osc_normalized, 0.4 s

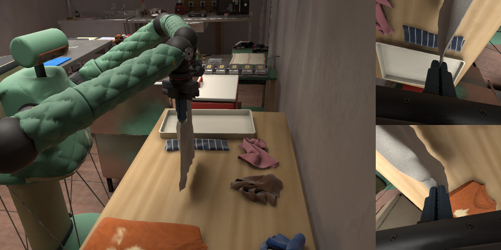R 679 -280 322, 0 0 -100, 86 -50 0, 2. L 680 -47 323, 0 21 -98, -100 0 0, 2. Base. Camera 799 -1165 746, -10 88 -46, 99 9 -4

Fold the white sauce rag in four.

[0.000, 0.000, 0.000, 0.000, 0.000, 0.000, 1.00, 0.000, 0.000, 0.000, 0.000, 0.000, 0.000, 0.91, 0.000, 0.000, 0.000]
